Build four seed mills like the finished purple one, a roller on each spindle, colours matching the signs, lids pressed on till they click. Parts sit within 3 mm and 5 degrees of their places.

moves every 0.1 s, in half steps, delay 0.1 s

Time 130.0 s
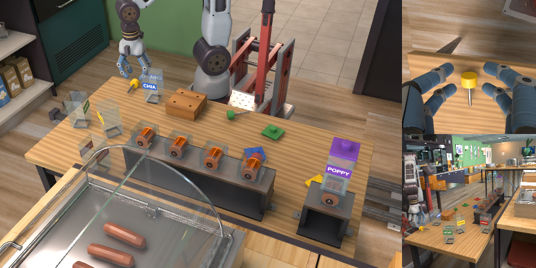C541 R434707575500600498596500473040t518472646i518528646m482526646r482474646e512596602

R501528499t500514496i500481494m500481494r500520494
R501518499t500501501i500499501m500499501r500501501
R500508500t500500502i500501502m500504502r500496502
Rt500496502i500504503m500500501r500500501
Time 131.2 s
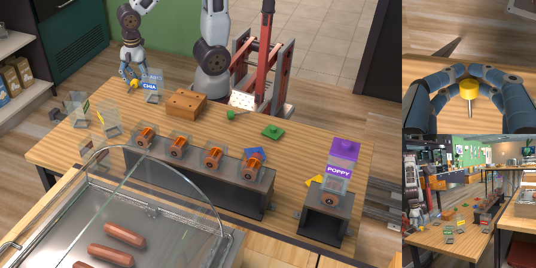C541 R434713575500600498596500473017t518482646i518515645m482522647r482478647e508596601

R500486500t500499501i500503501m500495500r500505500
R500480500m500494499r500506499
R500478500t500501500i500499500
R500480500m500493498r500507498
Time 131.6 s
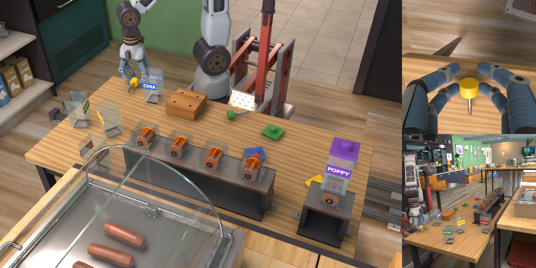C541 R434711575500600498596500473025t518480647i518520647m482522648r482478648e510596601

R500486500
Rr500508497
Rm500492497
Rr500509497
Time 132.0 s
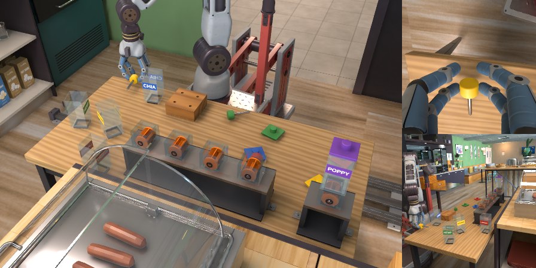C541 R434708575500600498596500473023t518480647i518519647m482522648r482478648e512596602

Rm500491497
R500486500m500491497
R500458500m500490497r500510497
R500424497m500490496
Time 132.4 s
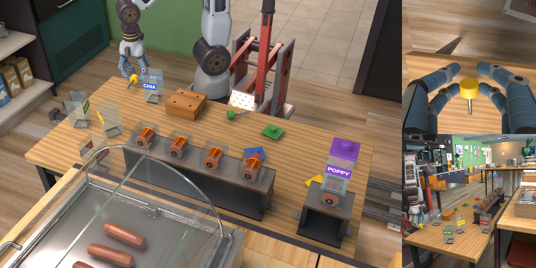C541 R435707575500600498596500473023t518480647i518519647m482522647r482479647e512596602

R503398494500502500500m500489496r500511496
R516394482
R533404462500502500500m500489496
R553428440500502500500m500488496r500512496
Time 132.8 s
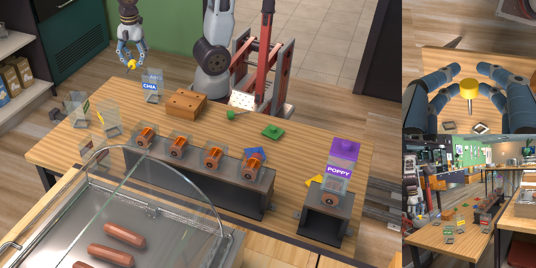C541 R436689574500600498596500472023t518480647i518519647m482521647r482479647e521597605

R568458423497504500500
R575482413r500513496
R579494409499504499500m500487496
R579498409499504499500r500514495
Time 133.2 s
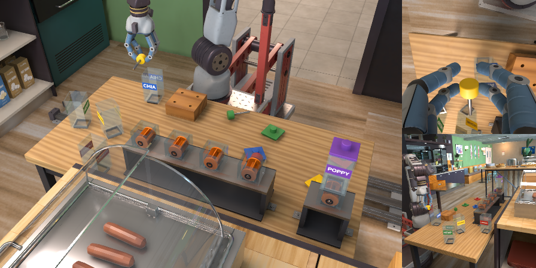C541 R448679559499600498595501470023t518481647i518519647m482521647r482479647e526598613

R579500409m500486496
R578500408496504499500
R579500406r500515495
R579498406499504499500m500485495
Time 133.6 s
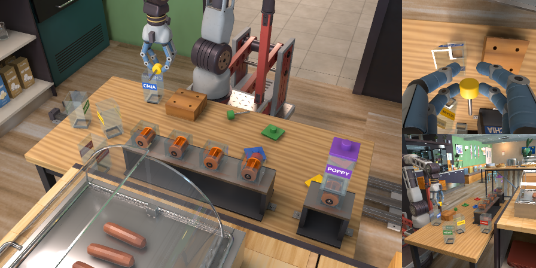C541 R464678541498600498595501468023t518481647i518519647m482521647r482479647e520598618

R578500408499504499500
R578500408496506499500m500484495r500515495
R579500409r500516495
R579500406499504499500m500483495
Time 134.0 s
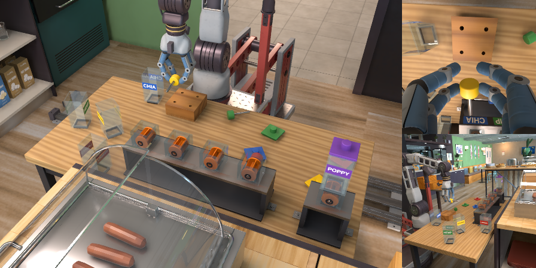C541 R480677523498600497594501465023t518481647i518519647m482521647r482479647e511596613

R579500406499504499500
R579500406499504499500m500483494r500517494
R578498408496504499500m500483494
R576500406m500482494r500518494
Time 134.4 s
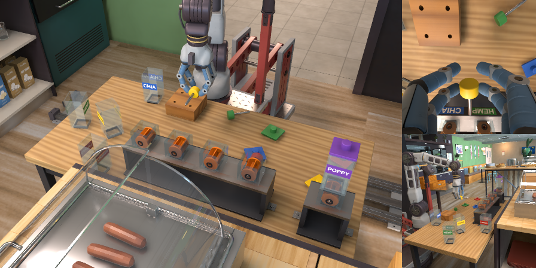C541 R496677505498600497592501462023t518481647i518519647m482521647r482479647e507596599

R578500408497504500500
R576502409m500482493r500519494
R575500413499502499500m500481493
R562512426r500519493
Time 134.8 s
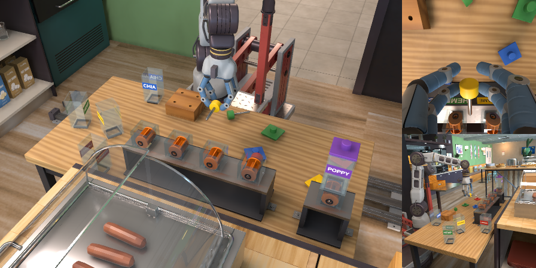C541 R512677486497600496592501460023t518481647i518519647m482521647r482479647e508597582

R540536447499502499500
R516548465r500520493
R502542476m500480492
R496526484r500520492
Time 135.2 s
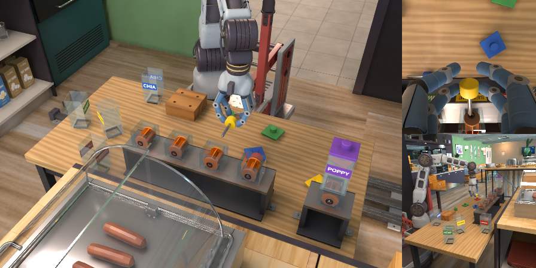C541 R521682475498600496591501459023t518481647i518519647m482521647r482479647e511600569

R496512493r500521492
hold
Rm500479492
Rr500522492
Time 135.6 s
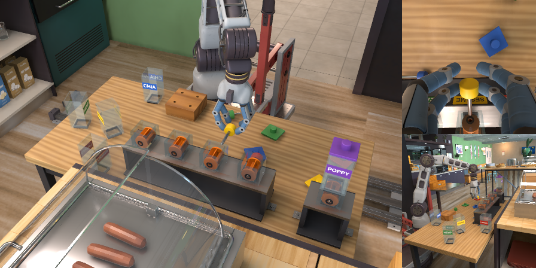C541 R520686472498600496591500459023t518481647i518519647m482521647r482479647e511601567

R499500499r500522491
R495504489m500479491
R489508477m500478491r500523491
R489506474
R490502481
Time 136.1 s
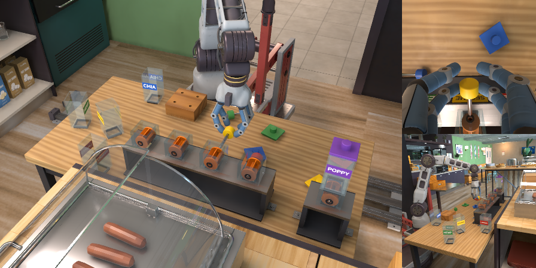C541 R519687470498600496591500459023t518481647i518519647m482521647r482479647e511602565

R493500487
R495502489r500524490
R495500489m500477490
R496500490
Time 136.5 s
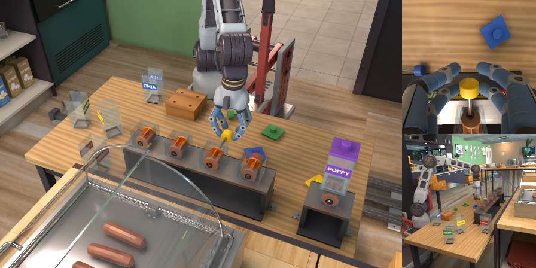C541 R517687467498600496591500459023t518481647i518519647m482521647r482479647e510603562

hold
Rm500476490r500525490
hold
Rr500525489
Rr500526489
R497500494
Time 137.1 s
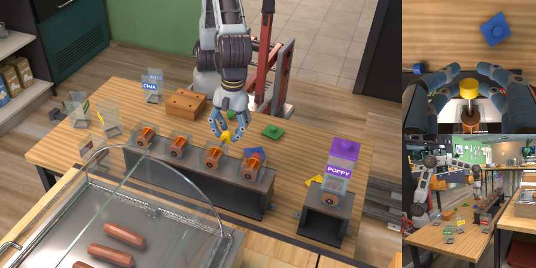C541 R517687466498600496591500459023t518481647i518519647m482521647r482479647e510603561

R495500486m500475490
R489500477m500475489
R486500469
R484500466r500527488
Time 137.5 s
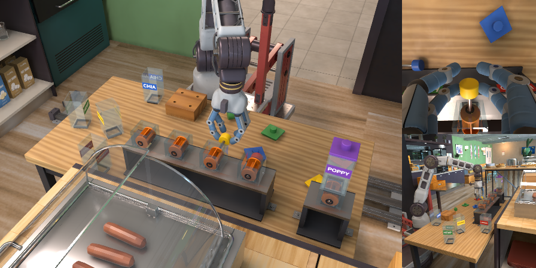C541 R515687463498600496591500459023t518481647i518519647m482521647r482479647e510604559

R484500466m500474489
R486500472
R489500474
R492500480r500528488
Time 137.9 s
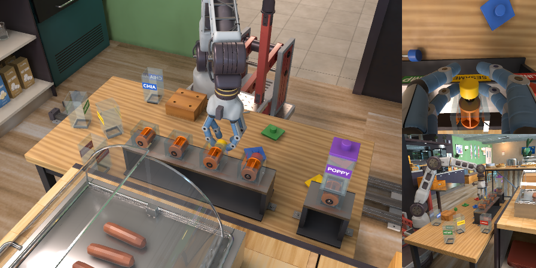C541 R512687456498600496591500459023t518481647i518519647m482521647r482479647e509607553

R493500484
R495500489m500473488
Rr500528487
Rr500529487
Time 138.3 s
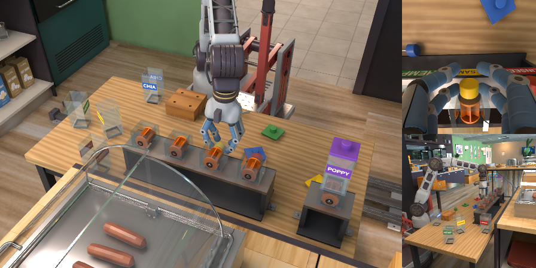C541 R511687453498600496591500459023t518481647i518519647m482520647r482479647e509608550

hold
Rm500472488
Rt500498500i500502500m500474488r500527487
Rt500495500i500506500m500478490r500523489
Rt500492500i500509500m500482491r500519490
Rt500490500i500511500m500487492r500514492
Rt500489500i500511500m500493494r500508494
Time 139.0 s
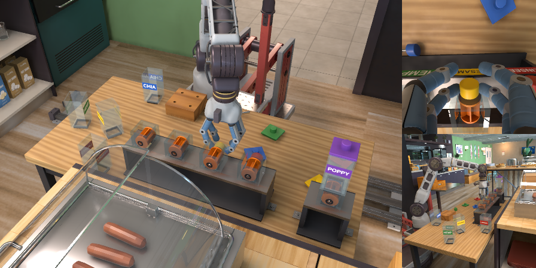C541 R511687453498600496591500459033t518476647i518524647m482521646r482479646e509609550

Ri500508500m500495495r500505495
Ri500505500m500497497r500503497
Rm500500499r500501499
Rm500502501r500498501
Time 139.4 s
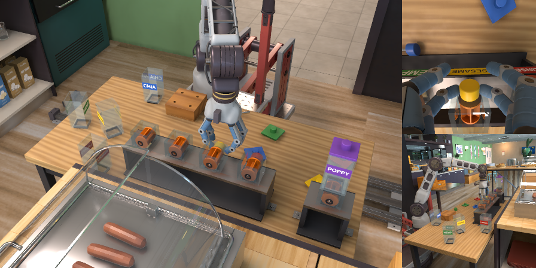C541 R511687453498600496591500459053t518465647i518534647m482522643r482478642e509609550

Rm500504502r500496502
Rm500506502r500493502
Rm500507503r500491503
Rm500508502r500491502
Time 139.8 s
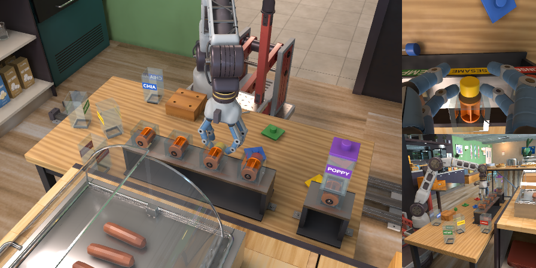C541 R511687453498600495591500459055t518465647i518535647m482526644r482475644e509609550

Rm500507502r500492502
Rm500507501r500494501
Rm500504501r500497501
Rm500501500r500499500
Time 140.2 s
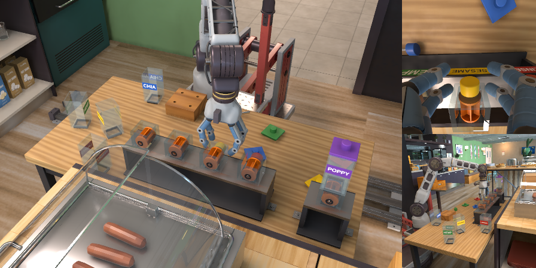C541 R511687453498600495591500459055t518465647i518535647m482534647r482465647e509609550

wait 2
R510486519
R516476540500498500500t500501500i500499500m500499500r500501500
R518480558499492501500
R510502560499482501500t500502500i500498500m500498500r500502500
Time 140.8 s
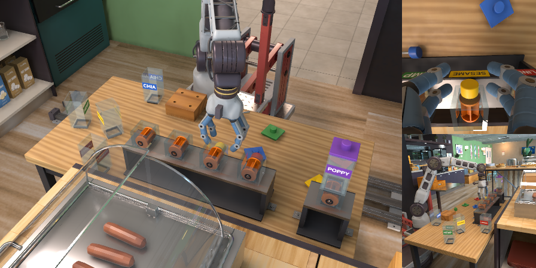C541 R513685457498600495591500459055t518465647i518535647m482535647r482464647e509607553

R508510557499472501500t500503500i500496500m500496500r500504500
R504512550499464504500t500507498i500490498m500490498r500510498
R504510541499460504500t500501500i500499500m500498500r500502500
R502510537499460504500t500499500i500501500
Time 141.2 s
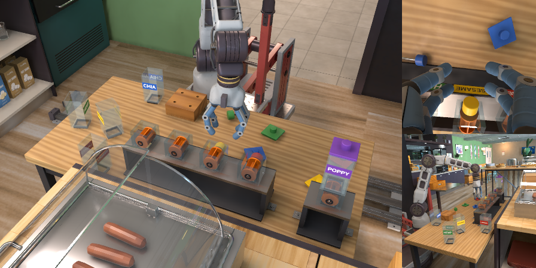C541 R514686468497600493597501476046t518469646i518531646m482531646r482469646e509602564

R502510534499460504500t500498501
R502510534498460507500i500501500m500501500r500499500
R502510534498460507500t500501500
R504510533500460506500i500499500m500499500r500501500
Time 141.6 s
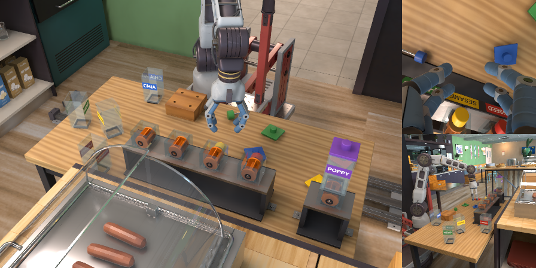C541 R515688475496600491600504504047t518468647i518531646m482531647r482469647e509600572

R502508534500460506500t500503499i500495499m500495499r500505499
R504510533500460506500t500501500i500499500m500499500r500501500
R502508534498460507500
R502510534498460507500i500502501
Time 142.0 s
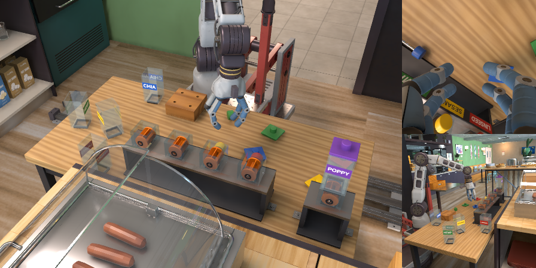C541 R515689482495599489594509532043t518470646i518529646m482529646r482471646e509598579

R502508534498460507500
R504510533500460506500m500501500
R502510534501460507500
R502510534500460508500
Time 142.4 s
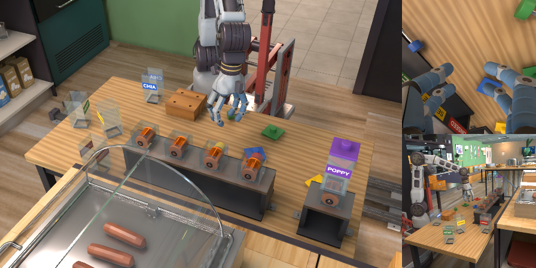C541 R516691489493599486581513557045t518470646i518531647m482530646r482470646e509597586

R502508534500460508500
R502508534500460508500
R504510533500460508500
R504510533500460508500
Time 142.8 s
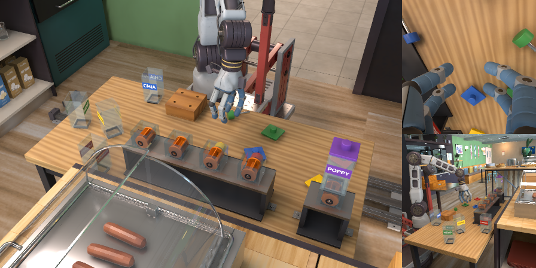C541 R516693495492598484561518577045t518470646i518531647m482530646r482470646e508596592

R501510533500460508500
R501508533500460508500
R502510534501462510500
R504510533501462510500
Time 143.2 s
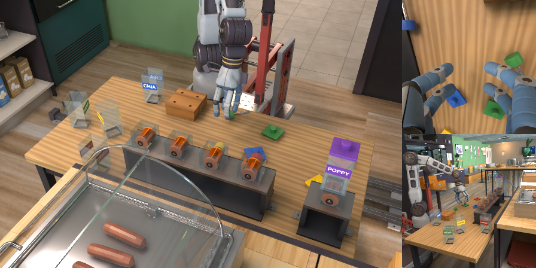C541 R517695502491598481536521591045t518470646i518531647m482530646r482470646e507596599

R502510534501460510500
R502510534501460510500
R504510538501462510500
R505512543501462510500
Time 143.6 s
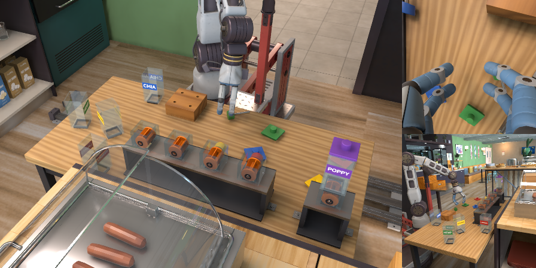C541 R517697509490597479508522597045t518470646i518531647m482530646r482470646e506596606

R502514551501466507500
R503518552501474507500
R502520540501486504500
R501524518501494501500
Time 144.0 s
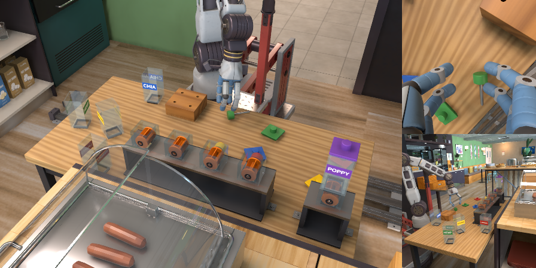C541 R518700518489597477484521596045t518470646i518531647m482530646r482470646e503597615

R499518504
hold
R500500500
hold
